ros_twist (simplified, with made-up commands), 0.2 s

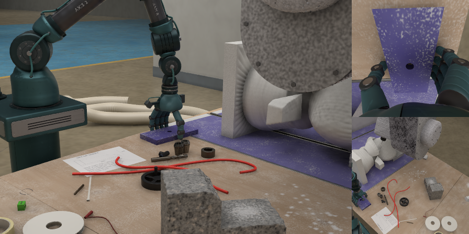R 411 -248 19, 0 0 -100, 4 100 0, 101, tips 0 -61 145, 35 58 147, 12 58 147, -12 58 147, -35 58 147. Camera -614 -1377 512, 66 70 -28, 73 -68 1

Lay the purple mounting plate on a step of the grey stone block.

twist: {linear: {x: 0.000, y: 0.000, z: -0.002}, angular: {x: 0.00, y: 0.00, z: 0.00}}
gripper: {position: 0.093}
thumb: {thumb_x: 0.000, thumb_y: 0.000, thumb_z: 0.000}
index: {index_x: 0.000, index_y: 0.000, index_z: 0.000}
middle: {middle_x: 0.000, middle_y: 0.000, middle_z: 0.000}
ring: {ring_x: 0.000, ring_y: 0.000, ring_z: 0.000}
little: {little_x: 0.000, little_y: 0.000, little_z: 0.000}
